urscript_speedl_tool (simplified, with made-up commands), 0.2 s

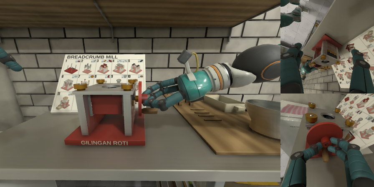R 24 80 257, -88 38 28, 19 -26 95, 14, tips 0 -19 144, 12 15 147, -12 8 144. L -253 -12 166, 34 91 24, -57 0 82, 126, tips 0 75 146, 12 -74 146, -12 -74 147. Base. Head -20 14. Camera 185, 0 24 97, 100 0 0

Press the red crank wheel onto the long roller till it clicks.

right: speedl(in_tool([-0.009, 0.004, -0.022, 0.00, 0.00, 0.00]), a=5)
right: rq_move(255)
right: set_thumb([0.000, 0.000, 0.000])
right: set_index([0.000, 0.000, 0.000])
right: set_middle([0.000, 0.000, 0.000])
left: speedl(in_tool([0.000, 0.000, 0.000, 0.00, 0.00, 0.00]), a=5)
left: rq_move(0)
left: set_thumb([0.000, 0.000, 0.000])
left: set_index([0.000, 0.000, 0.000])
left: set_middle([0.000, 0.000, 0.000])
set_base([0.000, 0.000, 0.00])
set_head([0.00, 0.00])
